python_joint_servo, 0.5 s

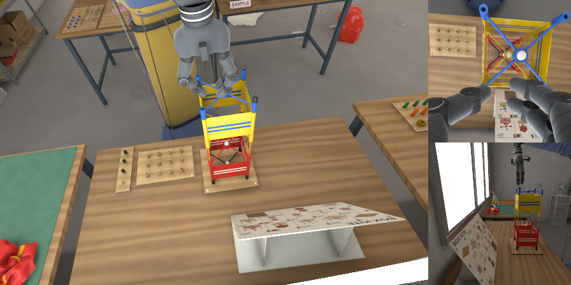R joints 114 38 -115 105 -72 20 91, 752 -196 494, -4 10 -99, 42 90 7, 22, tips 0 -23 176, 15 22 178, -15 21 178. Torso joints 882. Base. Camera 1150 -404 869, -54 27 -80, 53 85 -7
arm.servo_j([1.987, 0.671, -2.001, 1.838, -1.258, 0.341, 1.583])
arm.gripper.move(0.022)
arm.move_thumb(0.000, -0.023, 0.176)
arm.move_index(0.015, 0.022, 0.178)
arm.move_middle(-0.015, 0.021, 0.178)
torso.move(0.882)
base.move(0.000, 0.000, 0.000)

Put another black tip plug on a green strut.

arm.servo_j([2.021, 0.870, -2.065, 2.007, -1.269, 0.271, 1.528])
arm.gripper.move(0.021)
arm.move_thumb(0.000, -0.024, 0.176)
arm.move_middle(-0.015, 0.021, 0.177)
torso.move(0.881)
